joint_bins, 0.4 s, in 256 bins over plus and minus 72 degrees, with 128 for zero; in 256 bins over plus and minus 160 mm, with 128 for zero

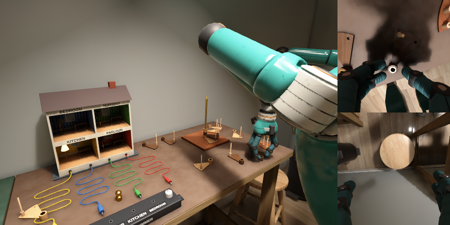R joints 93 95 -56 90 101 -97 -70, 498 -453 958, 0 0 -100, 0 100 0, 126, tips 0 -75 146, 12 74 147, -12 74 147. L joints 141 28 -111 126 -83 49 3, 294 -20 807, -1 0 -100, -42 -91 0, 25, tips 0 22 145, 12 -21 147, -12 -20 147. Torso joints 391. Base. Camera -67 642 1183, 81 -51 -29, -54 -84 -2

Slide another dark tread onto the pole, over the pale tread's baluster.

128 128 128 128 128 128 128 255 128 128 128 128 128 128 128 128 128 128 126 126 127 126 126 129 21 128 123 128 128 133 128 128 133 128 128 128 128 128
